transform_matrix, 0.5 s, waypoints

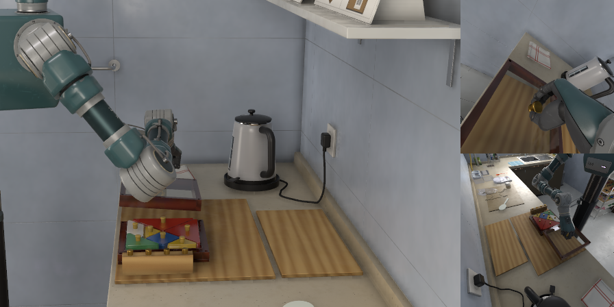R 390 103 104, 0 0 -100, 43 90 0, 11, tips 16 33 123, 24 60 125, 7 59 124, -10 42 57, -22 41 52. Base. Camera -150 -1790 744, 35 90 -27, 93 -36 2
matrix: -0.905 0.426 -0.002 0.390 0.426 0.905 -0.003 0.103 0.000 -0.004 -1.000 0.104; gripper: 0.011; thumb: 0.016 0.033 0.123; index: 0.024 0.060 0.125; middle: 0.007 0.059 0.124; ring: -0.010 0.042 0.057; little: -0.022 0.041 0.052
base: 0.000 0.000 0.000

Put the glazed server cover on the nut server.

matrix: -0.905 0.426 0.016 0.377 0.426 0.905 -0.004 0.053 -0.016 0.003 -1.000 0.133; gripper: 0.000; thumb: 0.018 0.056 0.115; index: 0.021 0.048 0.120; middle: 0.005 0.048 0.119; ring: -0.010 0.042 0.056; little: -0.021 0.041 0.051
